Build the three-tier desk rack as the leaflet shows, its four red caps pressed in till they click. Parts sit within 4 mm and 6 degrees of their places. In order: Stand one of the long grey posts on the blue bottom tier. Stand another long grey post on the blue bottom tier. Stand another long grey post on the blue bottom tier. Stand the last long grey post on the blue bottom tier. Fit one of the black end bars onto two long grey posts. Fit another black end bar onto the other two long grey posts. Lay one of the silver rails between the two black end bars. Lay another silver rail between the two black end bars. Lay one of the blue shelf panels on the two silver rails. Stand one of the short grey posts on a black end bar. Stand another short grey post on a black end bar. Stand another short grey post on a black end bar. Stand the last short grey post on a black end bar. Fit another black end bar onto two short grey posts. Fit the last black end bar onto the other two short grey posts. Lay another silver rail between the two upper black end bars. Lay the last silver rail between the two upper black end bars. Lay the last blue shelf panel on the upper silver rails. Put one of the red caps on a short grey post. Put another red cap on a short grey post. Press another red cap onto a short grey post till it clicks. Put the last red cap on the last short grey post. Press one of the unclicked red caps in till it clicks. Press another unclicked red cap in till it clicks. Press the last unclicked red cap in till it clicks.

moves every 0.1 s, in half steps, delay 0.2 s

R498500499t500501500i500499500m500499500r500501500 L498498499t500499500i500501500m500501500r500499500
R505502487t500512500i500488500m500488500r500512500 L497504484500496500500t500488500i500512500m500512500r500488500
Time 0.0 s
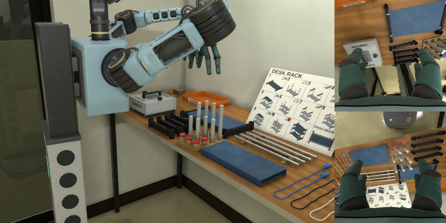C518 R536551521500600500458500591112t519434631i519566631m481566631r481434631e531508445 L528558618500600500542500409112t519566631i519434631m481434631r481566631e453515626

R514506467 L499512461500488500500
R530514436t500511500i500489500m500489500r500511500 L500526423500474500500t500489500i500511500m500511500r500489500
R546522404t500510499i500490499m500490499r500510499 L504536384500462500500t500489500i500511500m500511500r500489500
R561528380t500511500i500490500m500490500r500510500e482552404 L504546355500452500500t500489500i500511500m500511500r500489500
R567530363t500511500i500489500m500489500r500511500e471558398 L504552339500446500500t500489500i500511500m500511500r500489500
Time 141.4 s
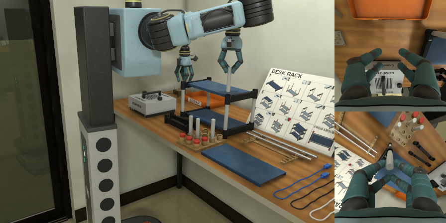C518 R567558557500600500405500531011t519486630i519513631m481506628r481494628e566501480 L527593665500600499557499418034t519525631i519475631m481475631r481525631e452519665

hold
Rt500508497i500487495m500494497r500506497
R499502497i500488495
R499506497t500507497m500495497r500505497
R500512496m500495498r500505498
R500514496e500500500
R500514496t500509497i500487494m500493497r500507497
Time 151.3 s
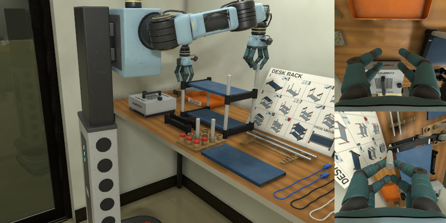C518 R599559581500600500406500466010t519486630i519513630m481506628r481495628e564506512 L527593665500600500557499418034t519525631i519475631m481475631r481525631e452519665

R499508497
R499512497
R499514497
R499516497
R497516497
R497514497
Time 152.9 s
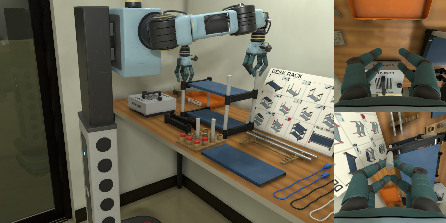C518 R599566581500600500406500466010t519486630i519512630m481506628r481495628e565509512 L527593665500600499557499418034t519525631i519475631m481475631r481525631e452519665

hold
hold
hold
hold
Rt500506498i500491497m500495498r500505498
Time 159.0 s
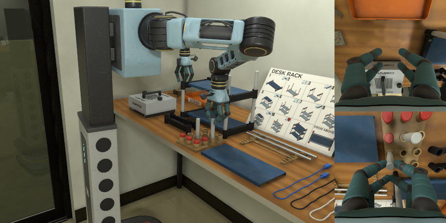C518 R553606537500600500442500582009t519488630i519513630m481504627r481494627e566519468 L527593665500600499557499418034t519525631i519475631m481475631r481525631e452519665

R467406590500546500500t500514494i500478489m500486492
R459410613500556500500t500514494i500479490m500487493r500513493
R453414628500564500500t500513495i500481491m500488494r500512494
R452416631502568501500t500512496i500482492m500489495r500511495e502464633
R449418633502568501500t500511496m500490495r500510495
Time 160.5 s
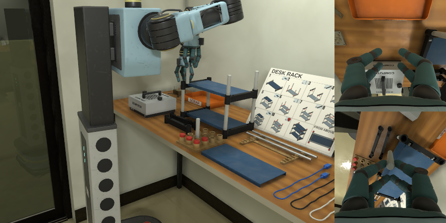C518 R530560601500600499549501587011t519487630i519514631m481506628r481493628e554501528 L527593665500600500557499418034t519525631i519475631m481475631r481525631e452519665

hold
R500500506
hold
Rt500509497r500507497
Rm500493497
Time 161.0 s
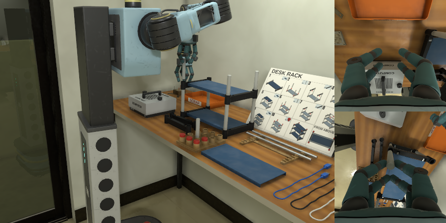C518 R527558610500600500564500576011t519487630i519514630m481505628r481493628e548501536 L527593665500600500557499418034t519525631i519475631m481475631r481525631e452519665

hold
Rm500494497r500506497
R500500496t500508497i500487495m500495498r500505498
R499504497t500507497i500488495m500496498r500504498
R496508499501500498500i500489496
R496512500r500504499
R496514500t500507498
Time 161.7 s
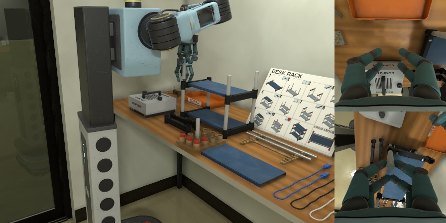C518 R527558611500600500565500576011t519487630i519514631m481505628r481493628e548501536 L527593665500600499557499418034t519525631i519475631m481475631r481525631e452519665

R496514499501500498500i500487495m500495498r500505498
R496514499
R497514497i500488495m500496498r500504498e497500503
R497514497t500506498i500490497m500497499r500503499
R499514497t500505498i500492497m500499499r500501499
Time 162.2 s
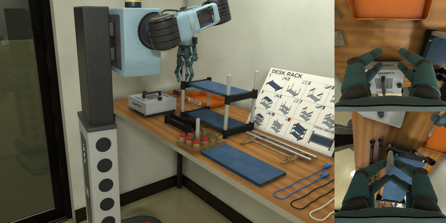C518 R527561611501600501565499576011t519487631i519514631m481506628r481493628e547502537 L527593665500600499557499418034t519525631i519475631m481475631r481525631e452519665

R499514497
R499514497t500504498i500493497m500501500r500499500
R500516496m500499500r500501500
R500516496t500505498i500491496m500498499r500502499
R500514496t500508497i500487495m500494497r500506497
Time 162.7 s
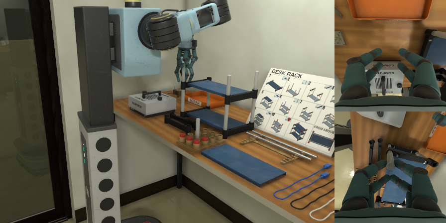C518 R526564611501600501565499576011t519487631i519515631m481506628r481492628e547503537 L527593665500600499557499418034t519525631i519475631m481475631r481525631e452519665

Rt500509496i500485494m500492496r500508496
R499506497t500510496
R499498497t500511496i500483493m500491496r500509496
hold
Rt500510496r500509496
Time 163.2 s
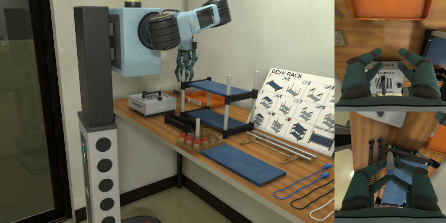C518 R526566611501600501565499576010t519488630i519514630m481505628r481493628e548504537 L527593665500600500557499418034t519525631i519475631m481475631r481525631e452519665

hold
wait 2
Rt500506498i500490497m500495498r500505498 Lt500498499i500503499m500503499r500497499
Rt500501500i500499500m500499500r500501500 Lt500490497i500515496m500515496r500484496
Rt500498500i500502500m500502500r500498500 Lt500497499i500505499m500504499r500495499
Rt500496500i500504500m500504500r500496500 Lt500488497i500517494m500517495r500483494
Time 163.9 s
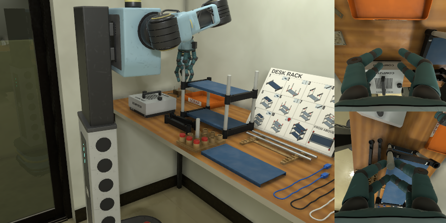C518 R526566611501600501565499576011t519487630i519514631m481505628r481493628e547504537 L527593665500600499557499418031t519524631i519476631m481476630r481524631e452519665

Rt500493500i500506500m500510501r500492501 Lt500503502i500495502m500495502r500505502
Rt500492501i500507500m500511502r500490502
Rt500495501i500504500m500511502r500490502
Ri500501500
Rm500505501r500495501
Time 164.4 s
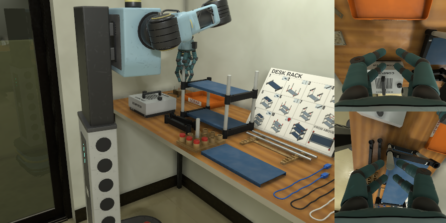C518 R526566611501600501565499576026t519479631i519521631m481515630r481485629e547504537 L527593665500600499557499418022t519520631i519482630m481481630r481518630e452519665

hold
R500488496 L500490489
R500466496 L499476474
R509448476 L500452449
R529444438 L500424419
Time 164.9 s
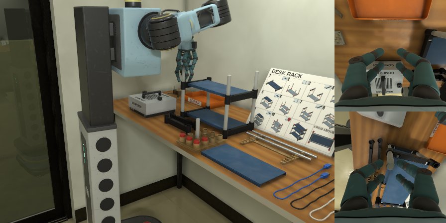C518 R526565611501600501565499576027t519478631i519521631m481521631r481479631e547504537 L527593665500600499557499418027t519522631i519479631m481479631r481521631e452519665

R550452399e561468409 L500400396
R567468369e574474380 L501388381
R576480351e572482362 L501380375
R578488345e565494351 L500380372
R577490343497500501500e551500348 L499384370
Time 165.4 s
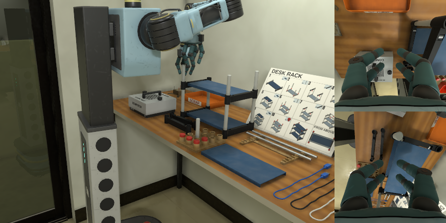C518 R534556597502600502564498576027t519478631i519521631m481521631r481479631e555498526 L527577648501600500557499418027t519522631i519479631m481479631r481521631e452516665

R577492343e537504341 L499394363
R577492343e523508338 L499418353
R577494343e509514337 L499452340
R577496343e494520338 L501492334
R577504343e480528341 L501530334
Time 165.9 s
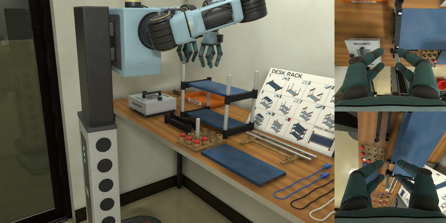C518 R550555568501600502564498576027t519478631i519521631m481521631r481479631e566498495 L528557622501600500557500418027t519522631i519479631m481479631r481521631e462508664

R576516345e467536345 L501558336
R575534349e458546354 L499574340
R573550352e448548368 L498580342
R571562353 L500582344
R570566355497500501500 L499584346
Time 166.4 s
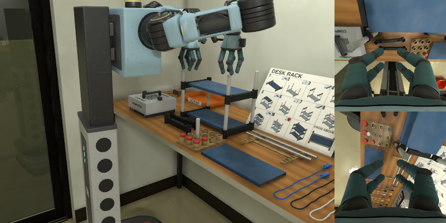C518 R566557538501600502565498576027t519478631i519521631m481521631r481479631e562503463 L529564591500600501557501418027t519522631i519479631m481478631r481521631e484504655

R570570355 L499584346
R569570359 L497584346e600534373
R564566366 L499584346e588540366
R556558382496500499500 L498582348
R543546407 L497580356
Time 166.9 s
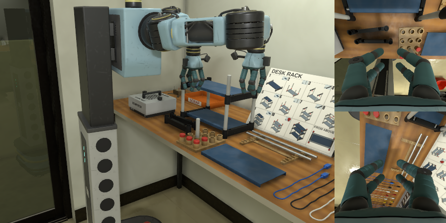C518 R580570511500600502565499576027t519478631i519521631m481521631r481479631e550513442 L530580561499600501557501418027t519522631i519479631m481478631r481521631e507510636

R530532436 L498570373
R516518463 L498556401
L498538431
L497522461
hold
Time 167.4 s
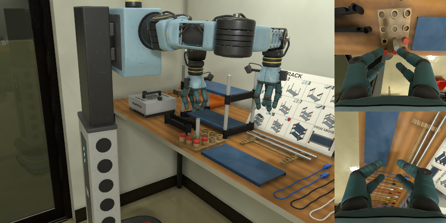C518 R588578496500600501564499576027t519478631i519521631m481521631r481479631e542517435 L530594536499600501557501418027t519522631i519479631m481478631r481521631e518518611

hold
hold
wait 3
R497498503
R496498505 L496500505
hold
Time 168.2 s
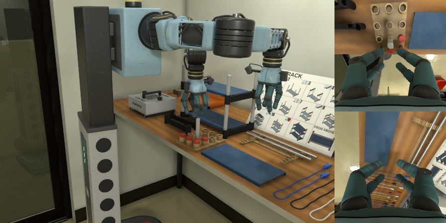C518 R588578495500600500564500576027t519478631i519521631m481521631r481479631e542517434 L530596533500600500557500418027t519522631i519479631m481478631r481521631e519520606

hold
hold
hold
L498512499
L500528500
L500542500
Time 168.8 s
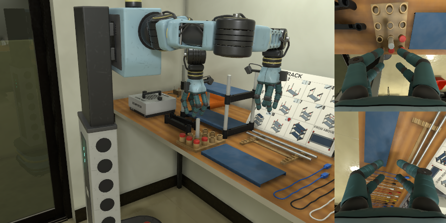C518 R588578496500600500564500576027t519478631i519521631m481521631r481479631e542517434 L530596533500600500557500418027t519522631i519479631m481478631r481521631e519520606

L499546502
L499544502
L497538501
L497526501
hold
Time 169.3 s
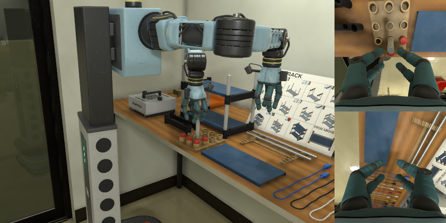C518 R588578496500600500564500576027t519478631i519521631m481521631r481479631e542517434 L530603533500600500557500418027t519522631i519479631m481478631r481521631e519524605

hold
hold
hold
Lt500495500i500505500m500504500r500495500
hold
Lt500494500i500505500r500495500
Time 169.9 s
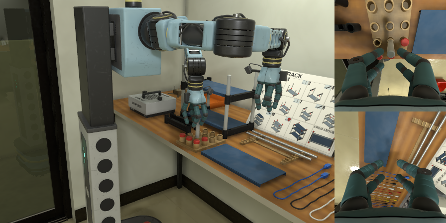C518 R588578496500600500564500576027t519478631i519521631m481521631r481479631e542517434 L530607533500600500557500418027t519522631i519479631m481479631r481521631e519525604

Lt500495500i500505500m500504500r500495500
Li500504500m500504500r500496500
Lm500504500
Lt500496498i500506498m500504499r500495498
Lt500489495i500515493m500513494r500486493
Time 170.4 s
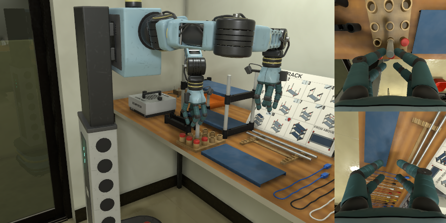C518 R588578496500600500564500576027t519478631i519521631m481521631r481479631e542517434 L530607533500600500557500418014t519515632i519485631m481484631r481514631e519525604

L497488501t500485493i500521489m500518491r500480490
L497464501t500488495i500519491m500513494r500486493
L503434516i500518492r500492496
L508408543i500517493m500508497r500493497
L517392576t500489496m500507497
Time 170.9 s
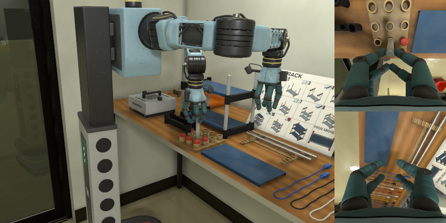C518 R588578496500600500564500576027t519478631i519521631m481521631r481479631e542517434 L530604533500600500557500418010t519513630i519486630m481493627r481504627e519525605

L522388604
L524390620t500490496i500516493r500493497
L527392629i500515494m500506498r500494498
L526392631t500491497i500514494m500505498r500495498
L526392631t500492497m500504498r500496498
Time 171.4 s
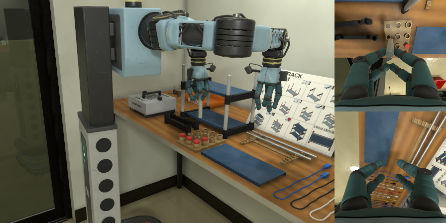C518 R588578496500600500564500576027t519478631i519521631m481521631r481479631e542517434 L534584549501600499557499418010t519513630i519486631m481493628r481505627e516514620

L526394633i500513495m500503499r500497499
L527396636t500493498i500512496m500502499r500498499
L529412641i500511496
L532440650t500494498m500502499r500499499
L533468659i500510496m500501500
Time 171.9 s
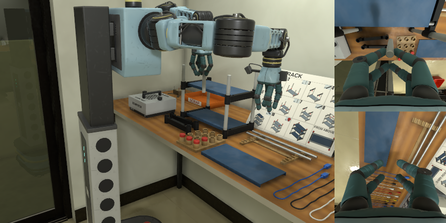C518 R588578496500600500564500576027t519478631i519521631m481521631r481479631e542517434 L540563575501600499557499418011t519513631i519486631m481492628r481505628e503505640

L535488666t500495498i500509497m500499500r500501500
L536500669t500496498i500508497
L535504671m500499501r500501501
L535506666t500495498e450510531
L531506659t500493498i500512496m500504499r500497499
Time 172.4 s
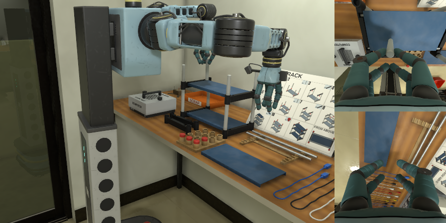C518 R588578496500600500564500576027t519478631i519521631m481521631r481479631e542517434 L547558605500600499557499418011t519513631i519486631m481491628r481506628e488505653

L528506638t500492498i500513495m500505498r500495498
L521506610
L513504575i500511496m500502499r500497499
L506502543t500494498i500509497m500500499r500501500
Lt500496499i500507498m500498501r500502501
